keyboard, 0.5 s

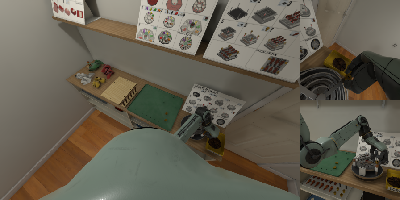R 442 795 228, 0 100 -1, 83 0 -56, 19, tips 20 35 149, 31 73 151, 7 74 149, -13 51 68. Base. Camera 1807, 0 83 56, 100 0 0

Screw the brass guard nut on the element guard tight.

> d1 q38 z13 thumb 0 -7 0 index -1 10 -1 middle 0 6 0 ring 0 -1 8
